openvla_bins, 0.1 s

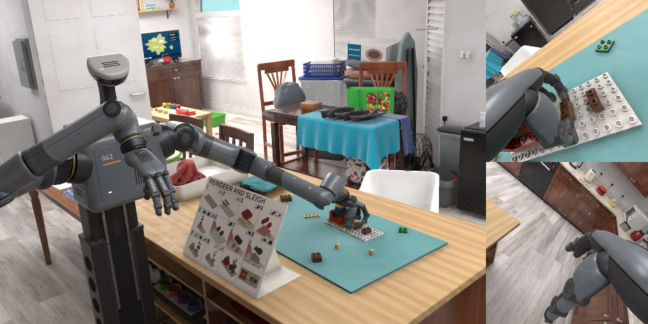R -210 97 1259, 8 95 30, 63 19 -76, 96, tips 17 -13 122, 29 106 123, 6 107 125, -18 107 121. L 430 244 1909, 11 96 24, -74 24 -62, 14, tips 17 -25 108, 26 -66 109, 6 -45 63, -14 -43 56. Base. Camera 862, -8 -95 -30

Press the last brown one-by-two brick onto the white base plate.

128 128 128 128 128 128 255 128 128 128 128 128 128 128 128 128 128 128 128 128 129 128 130 128 128 0 128 128 128 128 128 128 128 128 128 128 128 128 128 128 128
